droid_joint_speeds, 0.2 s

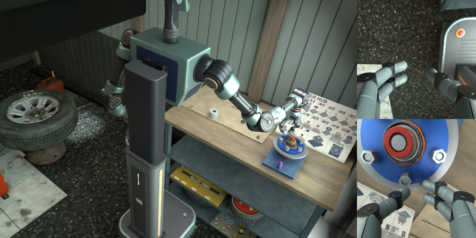R joints 24 35 72 33 -99 -136, 513 -494 996, 1 1 -100, -58 81 0, 19, tips 0 -18 145, 12 17 146, -12 17 147. L joints -32 8 72 0 -41 89, 104 330 660, -2 12 -99, -8 -99 -12, 30, tips 0 24 145, 12 -23 147, -12 -23 147. Torso joints 886. Base. Camera -889 -730 2028, 64 45 -62, 61 -79 6

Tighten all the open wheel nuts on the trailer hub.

[0.08, -0.12, -0.30, -0.14, 0.19, -0.10, 0.83, 0.000, 0.000, 0.000, 0.000, 0.000, 0.000, 0.000, 0.000, 0.000, -0.01, 0.00, 0.01, -0.01, 0.01, 0.01, 0.76, 0.000, 0.000, 0.000, 0.000, 0.000, 0.000, 0.000, 0.000, 0.000, 0.001, 0.000, 0.000, 0.00]
